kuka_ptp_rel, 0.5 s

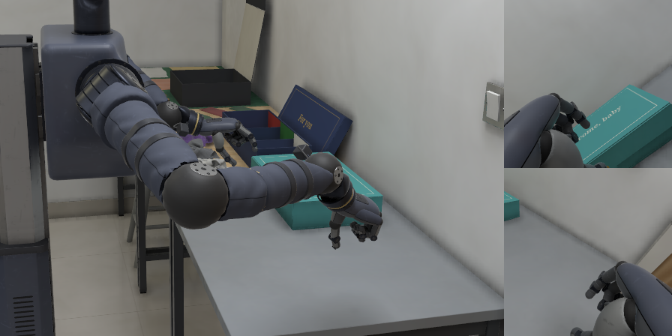R joints 46 74 -59 114 -112 40 -145, 512 -269 962, 1 31 -95, 98 19 7, 27, tips 15 18 124, 15 76 125, 7 44 74, -10 40 66, -21 39 60. L joints 56 90 -100 135 -36 -45 112, 444 317 963, 55 -5 -83, -83 8 -56, 33, tips 15 -14 125, 15 -80 125, 6 -44 74, -10 -40 66, -21 -39 60. Torso joints 741. Base. Camera -38 -1567 1556, 25 92 -31, 97 -25 2

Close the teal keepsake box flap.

R: GRIP(26.8)
L: PTP_REL {A1 2.56, A2 2.82, A3 4.40, A4 3.86, A5 14.48, A6 2.48, A7 -10.53}
L: GRIP(32.8)
